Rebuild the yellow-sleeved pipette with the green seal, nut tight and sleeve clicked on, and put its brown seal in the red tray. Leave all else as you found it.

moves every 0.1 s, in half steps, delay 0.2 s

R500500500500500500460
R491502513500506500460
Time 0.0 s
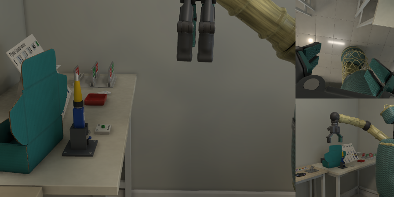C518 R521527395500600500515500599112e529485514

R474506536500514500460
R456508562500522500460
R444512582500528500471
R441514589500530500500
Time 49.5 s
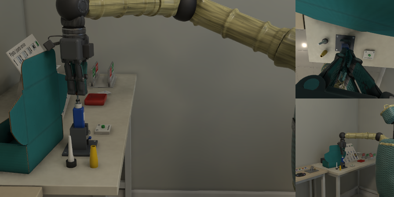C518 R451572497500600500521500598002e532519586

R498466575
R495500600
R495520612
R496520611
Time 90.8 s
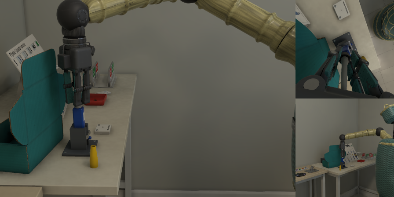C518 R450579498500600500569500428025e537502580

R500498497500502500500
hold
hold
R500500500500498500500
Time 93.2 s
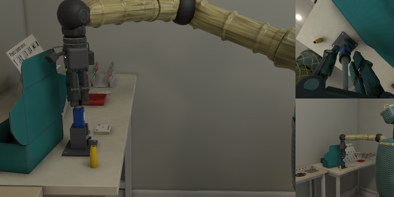C518 R451579497500600500455500589038e532523587

hold
hold
R500498500502502501462
hold
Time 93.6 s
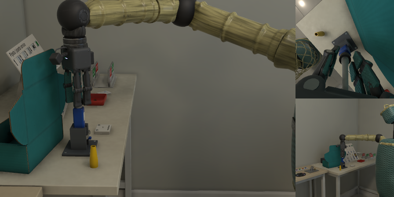C518 R451579497500600500438500579038e532524587

R501500498500500500500
R501500498
hold
hold
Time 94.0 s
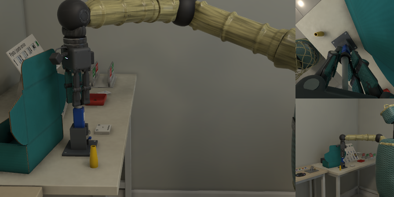C518 R451579497500600500439500579025e532524587

R501500498500522500500
R501500498500548500500
R501500498500574500500
R500500500498592499500
R500500500498600499500e504488498
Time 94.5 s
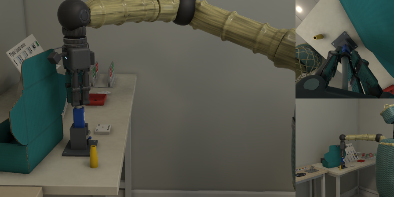C518 R451579497500600500453499588024e532522587

R501500498500602500500
R501500498500602500500
R500500500500606500500
R500500500500608500500
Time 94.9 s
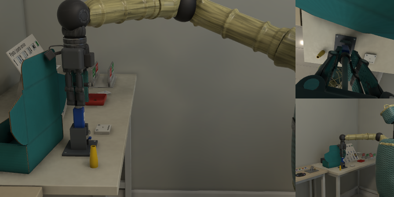C518 R451579497500600500523500597024e533519586

R498500499500606500500
R498500499499606502500
R499500502499608502500
R499500502499608502500
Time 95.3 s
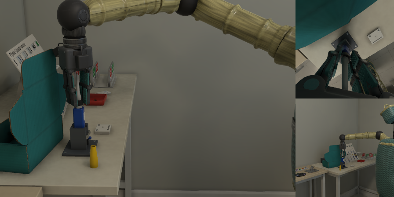C518 R451579497500600500585500552024e534513584

R500500500500608500500
R500500500502608501500
R500500500502604501500e506474490
R500500500500590500500
